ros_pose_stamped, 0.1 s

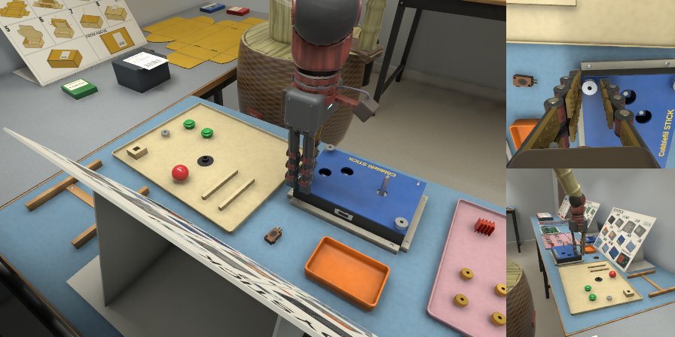R 408 351 63, 0 0 -100, -98 -21 0, 25. Camera 764 599 457, -51 -55 -66, -72 69 -1
pose: {position: {x: 0.4085, y: 0.3513, z: 0.0625}, orientation: {x: -0.778, y: 0.628, z: -0.001, w: 0.001}}
gripper: {position: 0.0251}

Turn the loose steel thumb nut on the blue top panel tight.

pose: {position: {x: 0.4086, y: 0.3505, z: 0.0627}, orientation: {x: -0.920, y: 0.393, z: -0.001, w: 0.001}}
